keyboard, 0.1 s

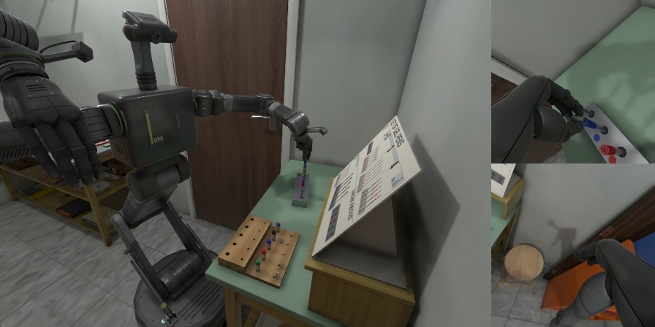R -277 152 340, 0 100 0, 80 0 -61, 96, tips 15 -12 123, 21 106 124, 4 106 125, -13 107 122, -28 104 102. L 271 432 985, 2 100 3, -50 3 -86, 1, tips 15 -38 125, 24 -56 125, 6 -52 125, -10 -42 58, -22 -41 53. Base. Camera 589, -1 42 91, 100 2 0

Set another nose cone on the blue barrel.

L> f4 x1
